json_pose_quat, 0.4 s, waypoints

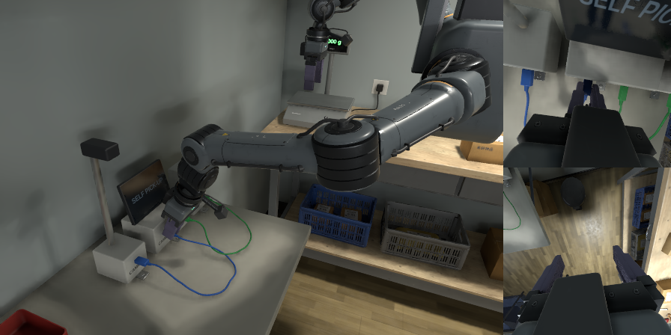R 392 -19 348, 0 0 -100, 0 -100 0, 94. L 604 472 58, 42 0 -91, 0 -100 0, 16. Base. Camera 169 1040 603, 33 -82 -46, -92 -38 2
{"right": {"position": [0.392, -0.019, 0.348], "rotation": [0.000, 1.000, 0.000, 0.000], "gripper": 0.094}, "left": {"position": [0.604, 0.472, 0.058], "rotation": [0.001, -0.977, 0.000, -0.215], "gripper": 0.016}, "base": [0.000, 0.000, 0.000]}

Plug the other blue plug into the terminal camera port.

{"right": {"position": [0.391, -0.019, 0.348]}, "left": {"position": [0.603, 0.472, 0.058], "rotation": [-0.002, -0.977, -0.001, -0.213], "gripper": 0.033}}
